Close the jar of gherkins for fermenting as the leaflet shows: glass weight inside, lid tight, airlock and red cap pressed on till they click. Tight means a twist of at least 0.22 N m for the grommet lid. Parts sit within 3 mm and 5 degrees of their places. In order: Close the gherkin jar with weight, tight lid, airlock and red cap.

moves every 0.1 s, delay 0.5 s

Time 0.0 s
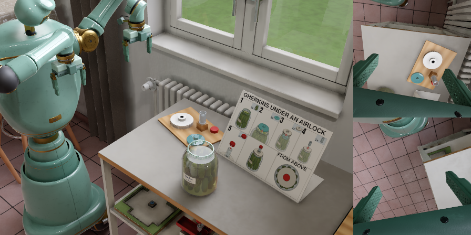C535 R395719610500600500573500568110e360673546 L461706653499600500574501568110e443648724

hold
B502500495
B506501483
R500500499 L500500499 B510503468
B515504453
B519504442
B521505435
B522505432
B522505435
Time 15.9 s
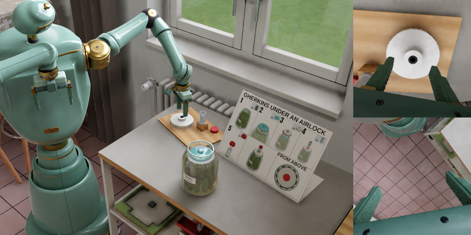C535 R387719579500600500594500534110e330673534 L509782656500600500461500592061e472680699

L500517499e507510496
L500511500
hold
hold
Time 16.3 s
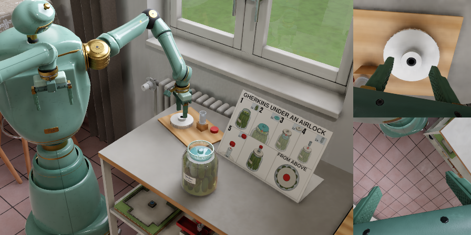C535 R387719579500600500594500534110e330673534 L508784656500600500461500592061e473681698

hold
L500500500500500500460
L500500500500500500460
L499500500500500500460
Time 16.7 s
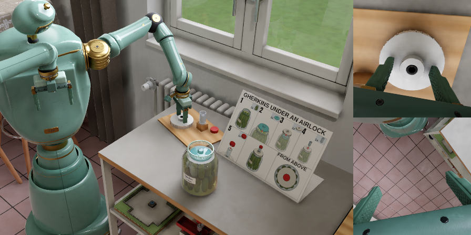C535 R387719579500600500594500534110e330673534 L509790656500600500460500592061e476684697

L499499501500500500490
L500491501500500500490
L500477500500500500490
L500462498e485485510
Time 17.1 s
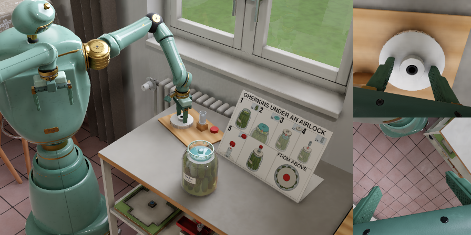C535 R387719579500600500594500534110e330673534 L509790656500600500461500592038e476684697

L500452495e483482510
L502450487e488482504
L504453477e498485496
L505458467e507489489
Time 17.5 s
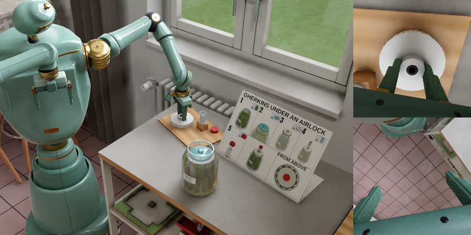C535 R387720579500600500594500534110e330673534 L509786656500600500460500592037e474682698

L507464459e515493483
L508470454e521499479
L508474451e524504476
L508478450e526508472
